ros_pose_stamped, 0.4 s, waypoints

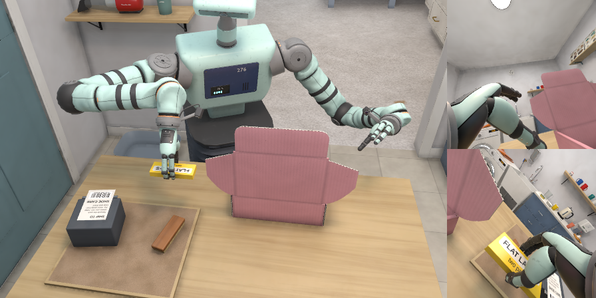R 483 -246 152, 0 0 -100, 94 -35 1, 39, tips 13 14 105, 18 66 106, 3 66 105. L 535 292 164, 39 -84 -37, -62 6 -78, 81, tips 13 10 103, 18 -89 104, 3 -90 105. Base. Camera 1314 -254 843, -78 14 -61, 21 98 -5
right_pose: {position: {x: 0.4826, y: -0.2460, z: 0.1518}, orientation: {x: 0.822, y: 0.570, z: 0.001, w: 0.003}}
right_gripper: {position: 0.0394}
right_thumb: {thumb_x: 0.0129, thumb_y: 0.0139, thumb_z: 0.1047}
right_index: {index_x: 0.0181, index_y: 0.0659, index_z: 0.1056}
right_middle: {middle_x: 0.0034, middle_y: 0.0658, middle_z: 0.1053}
left_pose: {position: {x: 0.5350, y: 0.2921, z: 0.1643}, orientation: {x: 0.397, y: -0.727, z: 0.559, w: 0.038}}
left_gripper: {position: 0.0806}
left_thumb: {thumb_x: 0.0128, thumb_y: 0.0104, thumb_z: 0.1033}
left_index: {index_x: 0.0178, index_y: -0.0891, index_z: 0.1042}
left_middle: {middle_x: 0.0034, middle_y: -0.0896, middle_z: 0.1052}
base: {forward: 0.0000, left: 0.0000, turn_left: 0.000}

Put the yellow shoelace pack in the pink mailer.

right_pose: {position: {x: 0.4694, y: -0.1037, z: 0.1342}, orientation: {x: 0.827, y: 0.562, z: 0.000, w: 0.000}}
right_gripper: {position: 0.0244}
right_thumb: {thumb_x: 0.0138, thumb_y: 0.0307, thumb_z: 0.1015}
right_index: {index_x: 0.0177, index_y: 0.0564, index_z: 0.1043}
right_middle: {middle_x: 0.0036, middle_y: 0.0576, middle_z: 0.1033}
left_pose: {position: {x: 0.5352, y: 0.2929, z: 0.1640}, orientation: {x: 0.397, y: -0.727, z: 0.559, w: 0.038}}
base: {forward: 0.0000, left: -0.0001, turn_left: 0.000}
